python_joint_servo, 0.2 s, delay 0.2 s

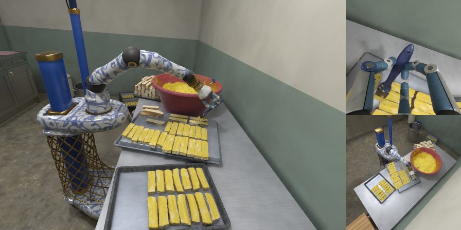R joints 35 52 53 83 87 -31 -17, 789 -47 1073, 77 -8 -64, -17 -98 -8, 16, tips 0 -26 147, 7 8 142, -7 9 142. Torso joints 584. Base. Camera 455 -985 1489, 7 88 -47, 100 -4 7
arm.servo_j([0.604, 0.907, 0.928, 1.441, 1.513, -0.538, -0.304])
arm.gripper.move(0.016)
arm.move_thumb(0.000, -0.026, 0.147)
arm.move_index(0.007, 0.008, 0.142)
arm.move_middle(-0.007, 0.009, 0.142)
torso.move(0.584)
base.move(0.000, 0.000, 0.000)

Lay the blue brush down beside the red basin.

arm.servo_j([0.859, 0.646, 0.969, 1.856, 1.534, -0.468, -0.098])
arm.gripper.move(0.001)
arm.move_thumb(0.000, 0.010, 0.125)
arm.move_index(0.007, -0.013, 0.135)
arm.move_middle(-0.007, -0.013, 0.135)
